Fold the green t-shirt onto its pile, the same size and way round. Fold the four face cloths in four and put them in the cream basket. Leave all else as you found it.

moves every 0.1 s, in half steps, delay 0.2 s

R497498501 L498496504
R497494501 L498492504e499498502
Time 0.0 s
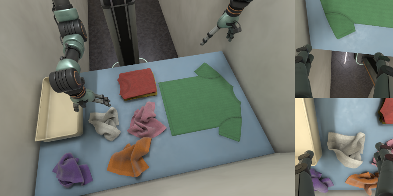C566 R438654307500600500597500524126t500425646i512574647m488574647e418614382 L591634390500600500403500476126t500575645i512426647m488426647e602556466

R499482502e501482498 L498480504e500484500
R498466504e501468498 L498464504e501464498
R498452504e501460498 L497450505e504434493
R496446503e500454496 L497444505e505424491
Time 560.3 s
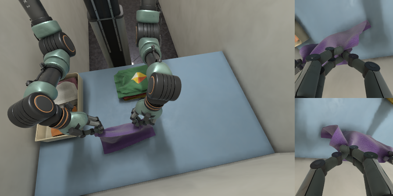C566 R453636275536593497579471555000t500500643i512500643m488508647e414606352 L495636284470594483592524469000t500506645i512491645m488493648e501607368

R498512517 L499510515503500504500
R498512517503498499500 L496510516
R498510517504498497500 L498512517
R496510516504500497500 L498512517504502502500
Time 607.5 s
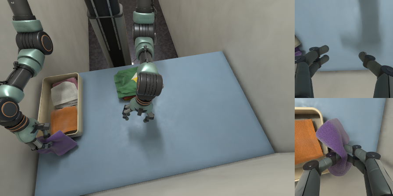C566 R395655267507596472518471406001t500488644i512507645m488507645e385611362 L490651291477595481596519480063t500541645i512461647m488460647e497615380

R497510521496500498500i500480489m500479489
R497510521496500498500
R496510520
R497508521498500499500
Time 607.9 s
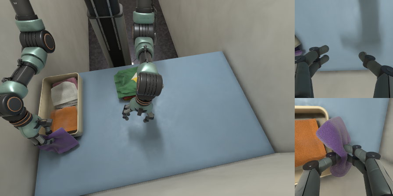C566 R394658271508595469517468407001t500488644i512507645m488506646e384614368 L490651291477595481596519480063t500541645i512461647m488460647e497615380

R496508523496500500500
R496508523
R496508520
R496506520
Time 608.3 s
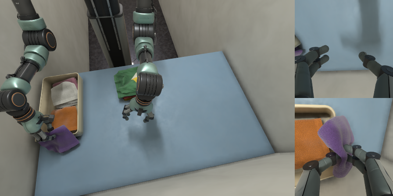C566 R394660275508594467517466407001t500488644i512507645m488507646e383617373 L490651291477595481596519480063t500541645i512461647m488460647e497615380

R496508520
R497506521
R496506523
R496506523
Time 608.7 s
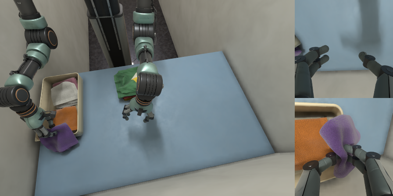C566 R393662279508594467517466408001t500488644i512507645m488506646e382619378 L490651291477595481596519480063t500541645i512461647m488460647e497615380

R495506522
R496506520
R497504521
R497506521
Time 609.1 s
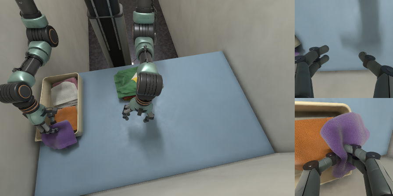C566 R392664284508594467517466408001t500488644i512507645m488506646e381620382 L490651291477595481596519480063t500541645i512461647m488460647e497615380

R496504523
R496504523
R497504521
R498502512
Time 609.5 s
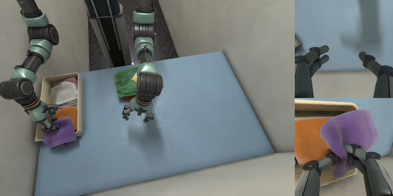C566 R391665288508594467517466408001t500488644i512507645m488506646e380621386 L490651291477595481596519480063t500541645i512461647m488460647e497615380

hold
hold
hold
R501498503
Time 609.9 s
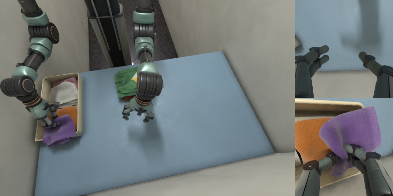C566 R391666290508594467517466408001t500488644i512507645m488506646e379622389 L490651291477595481596519480063t500541645i512461647m488460647e497615380

hold
hold
R498500508
R494504515503500499500
R495504518
